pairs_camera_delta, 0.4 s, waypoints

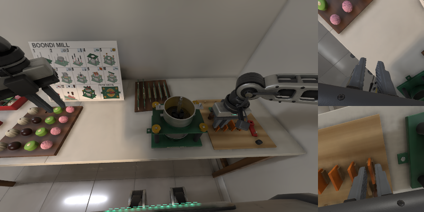R 256 81 459, 0 66 75, -100 3 -2, 17. L -307 -1 312, 0 65 76, 79 -47 40, 20. Base. Camera 1295, 0 -66 -75

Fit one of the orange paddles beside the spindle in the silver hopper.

R: position x=+0 y=+1 z=+2 rotation rx=+0.1 ry=+0.0 rz=+0.0 grip=-17 | L: position x=+0 y=+0 z=+0 | base forward=+0 left=+0 turn_left=+0.0
